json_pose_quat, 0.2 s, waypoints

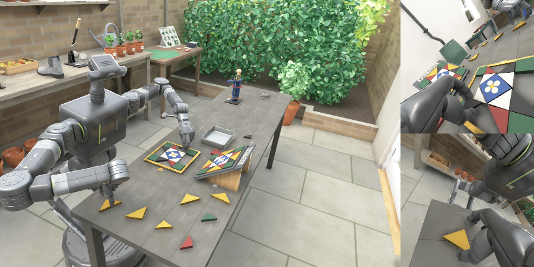R 312 -251 39, 0 0 -100, -90 43 0, 59, tips 15 10 124, 24 83 125, 6 84 125, -10 40 66, -21 39 60. L 392 257 48, 22 -22 -95, -68 67 -31, 22, tips 14 -26 125, 25 -62 126, 6 -64 125, -10 -43 56, -22 -42 51. Base. Camera 960 -853 823, -35 80 -48, 90 43 7
{"right": {"position": [0.312, -0.251, 0.039], "rotation": [0.000, -0.532, 0.847, -0.001], "gripper": 0.059, "thumb": [0.015, 0.010, 0.124], "index": [0.024, 0.083, 0.125], "middle": [0.006, 0.084, 0.125], "ring": [-0.010, 0.040, 0.066], "little": [-0.021, 0.039, 0.060]}, "left": {"position": [0.392, 0.257, 0.048], "rotation": [0.059, -0.380, 0.912, -0.144], "gripper": 0.022, "thumb": [0.014, -0.026, 0.125], "index": [0.025, -0.062, 0.126], "middle": [0.006, -0.064, 0.125], "ring": [-0.010, -0.043, 0.056], "little": [-0.022, -0.042, 0.051]}, "base": [0.000, 0.000, 0.000]}

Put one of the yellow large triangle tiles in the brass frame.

{"right": {"position": [0.312, -0.251, 0.035], "gripper": 0.058, "thumb": [0.015, 0.012, 0.124], "index": [0.024, 0.081, 0.125], "middle": [0.006, 0.083, 0.125]}, "left": {"position": [0.392, 0.258, 0.046], "gripper": 0.007, "thumb": [0.017, -0.042, 0.121], "index": [0.022, -0.054, 0.124], "middle": [0.006, -0.057, 0.122], "little": [-0.021, -0.041, 0.052]}, "base": [0.000, -0.001, 0.000]}
